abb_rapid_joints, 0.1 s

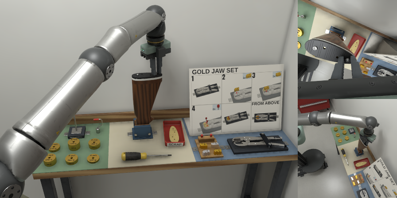R joints 38 63 12 25 -11 89 121, 635 -416 311, 4 -3 -100, 45 -89 5, 15. Torso joints 576. Camera -435 -286 821, 86 -8 -51, -10 -100 -1
MoveAbsJ [37.5,63.3,12.0,25.2,-11.0,89.0,120.6], vmax, fine, tool0;
g_MoveTo 15.0;
Set_torso [575.8];

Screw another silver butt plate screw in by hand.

MoveAbsJ [39.3,63.8,20.5,25.0,-18.7,89.6,93.0], vmax, fine, tool0;
